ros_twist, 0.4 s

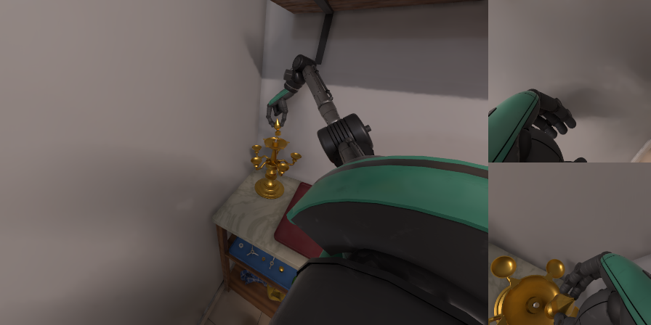R 426 -636 348, -26 5 -97, 96 16 -24, 22, tips 16 29 124, 24 66 125, 7 66 125, -10 43 56, -22 41 51. L 268 230 -13, -3 4 -100, -100 5 3, 39, tips 15 -20 124, 21 -74 125, 4 -74 126, -12 -75 122, -28 -76 109. Base. Head -46 34. Camera 71 -64 604, 57 -59 -57, -72 -70 1

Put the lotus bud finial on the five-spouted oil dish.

right_twist: {linear: {x: -0.009, y: 0.011, z: -0.005}, angular: {x: 0.02, y: -0.12, z: 0.00}}
right_gripper: {position: 0.007}
right_thumb: {thumb_x: 0.000, thumb_y: 0.000, thumb_z: 0.000}
right_index: {index_x: 0.000, index_y: 0.000, index_z: 0.000}
right_middle: {middle_x: 0.000, middle_y: 0.000, middle_z: 0.000}
right_ring: {ring_x: 0.000, ring_y: 0.000, ring_z: 0.000}
right_little: {little_x: 0.000, little_y: 0.000, little_z: 0.000}
left_twist: {linear: {x: 0.000, y: 0.000, z: 0.000}, angular: {x: 0.00, y: 0.00, z: 0.00}}
left_gripper: {position: 0.039}
left_thumb: {thumb_x: 0.000, thumb_y: 0.000, thumb_z: 0.000}
left_index: {index_x: 0.000, index_y: 0.000, index_z: 0.000}
left_middle: {middle_x: 0.000, middle_y: 0.000, middle_z: 0.000}
left_ring: {ring_x: 0.000, ring_y: 0.000, ring_z: 0.000}
left_little: {little_x: 0.000, little_y: 0.000, little_z: 0.000}
cmd_vel: {linear: {x: 0.000, y: 0.000}, angular: {z: 0.000}}
head: {pan: 0.00, tilt: 0.00}
